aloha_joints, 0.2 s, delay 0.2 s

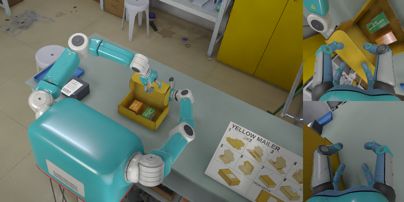R joints 70 16 -46 35 -62 60 -99, 632 17 853, 9 89 -44, 29 -45 -84, 70, tips 0 -41 123, 42 0 123, 0 42 123, -41 0 123. L joints 112 35 -81 93 -94 73 -91, 511 -12 1028, 44 -17 -88, -90 -10 -43, 63, tips 0 39 123, 38 0 123, 0 -38 123, -40 0 123. Torso joints 367. Base. Camera -456 -499 2072, 61 30 -73, 53 -85 9
[1.947, 0.605, -1.407, 1.629, -1.637, 1.278, -1.584, 0.50, 0.000, 0.039, 0.123, 0.038, 0.000, 0.123, 0.000, -0.038, 0.123, -0.040, 0.000, 0.123, 1.224, 0.276, -0.794, 0.610, -1.080, 1.041, -1.727, 0.55, 0.000, -0.041, 0.123, 0.042, 0.000, 0.123, 0.000, 0.042, 0.123, -0.041, 0.000, 0.123, 0.367, 0.000, 0.000, 0.000]

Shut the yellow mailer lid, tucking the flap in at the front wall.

[1.966, 0.588, -1.430, 1.653, -1.727, 1.297, -1.211, 0.56, 0.000, 0.041, 0.123, 0.041, 0.000, 0.123, 0.000, -0.042, 0.123, -0.048, 0.000, 0.123, 1.223, 0.276, -0.795, 0.611, -1.081, 1.039, -1.725, 0.55, 0.000, -0.041, 0.123, 0.042, 0.000, 0.123, 0.000, 0.042, 0.123, -0.043, 0.000, 0.123, 0.367, 0.000, 0.000, 0.000]
